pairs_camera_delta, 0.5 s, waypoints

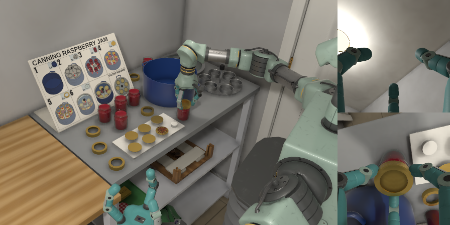R 66 -41 1510, -6 81 59, -100 -1 -9, 52, tips 0 -34 146, 29 17 146, -30 17 146. L -57 151 696, 6 -81 -58, 43 -51 75, 73, tips 0 45 147, 39 -22 146, -38 -23 146. Base. Camera 926, 6 -81 -58

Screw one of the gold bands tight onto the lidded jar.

R: position x=+2 y=-37 z=-86 rotation rx=+1.4 ry=-20.8 rz=-15.1 grip=-15 thumb thumb_x=+0 thumb_y=+14 thumb_z=-4 index index_x=-20 index_y=-10 index_z=-7 middle middle_x=+20 middle_y=-10 middle_z=-7 | L: position x=+0 y=-1 z=+1 grip=+1 thumb thumb_x=+0 thumb_y=+0 thumb_z=+0 index index_x=+0 index_y=+0 index_z=+0 middle middle_x=+0 middle_y=+0 middle_z=+0 | base forward=+0 left=+0 turn_left=+0.0
